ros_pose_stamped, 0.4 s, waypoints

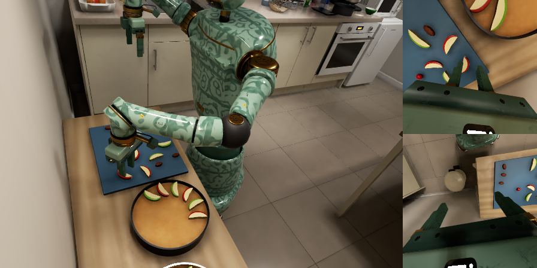R 407 -164 271, 0 0 -100, 0 100 0, 110. L 588 262 79, -1 0 -100, 82 58 0, 32. Base. Camera 730 792 704, -46 -60 -65, -85 50 14
right_pose: {position: {x: 0.4068, y: -0.1637, z: 0.2711}, orientation: {x: 0.000, y: -1.000, z: 0.000, w: 0.001}}
right_gripper: {position: 0.1100}
left_pose: {position: {x: 0.5882, y: 0.2620, z: 0.0786}, orientation: {x: -0.460, y: -0.888, z: 0.000, w: 0.004}}
left_gripper: {position: 0.0321}
base: {forward: 0.0000, left: 0.0000, turn_left: 0.000}

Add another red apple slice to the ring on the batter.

right_pose: {position: {x: 0.4067, y: -0.1637, z: 0.2712}, orientation: {x: 0.000, y: -1.000, z: 0.000, w: 0.001}}
left_pose: {position: {x: 0.5962, y: 0.2355, z: 0.0524}, orientation: {x: -0.469, y: -0.883, z: -0.002, w: -0.001}}
